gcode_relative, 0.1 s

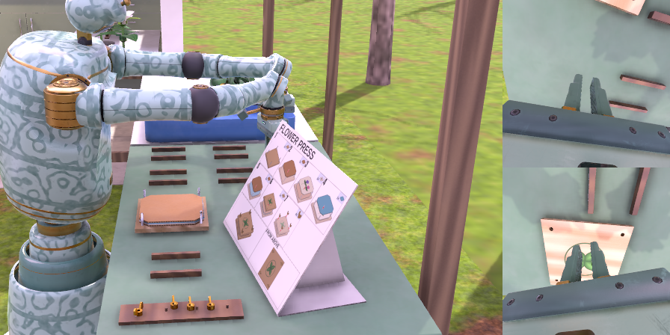R 619 -17 80, 1 0 -100, -27 96 0, 15. L 657 184 85, 0 0 -100, -100 -2 0, 15. Base. Camera 382 -1744 735, 10 92 -37, 100 -10 2

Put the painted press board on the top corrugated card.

T1 G91 G1 X3.1 Y-8.2 Z1.5 A0.2 B-0.1 C6.4 S15.4
T2 G91 G1 X0.8 Y-5.2 Z0.3
